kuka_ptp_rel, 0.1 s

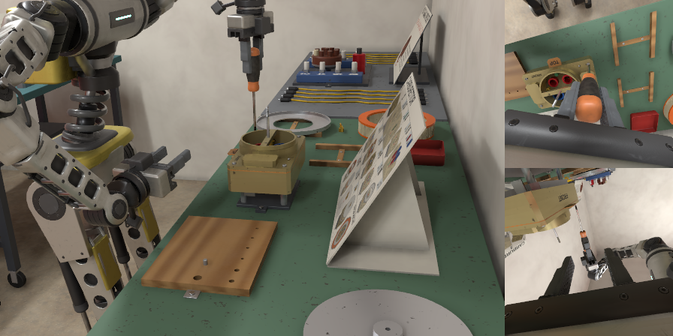R joints 62 75 -126 113 -150 -60 8, 268 -158 151, 25 96 15, -97 25 -1, 48. L joints 126 34 -115 115 -64 76 45, 371 113 278, 0 0 -100, 44 90 0, 29. Torso joints 472. Base. Camera 694 -1163 529, -24 90 -36, 97 24 -4

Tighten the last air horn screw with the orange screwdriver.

L: PTP_REL {A1 1.15, A2 -0.56, A3 -1.48, A4 -0.03, A5 0.85, A6 -1.06, A7 12.10}
L: GRIP(14.0)
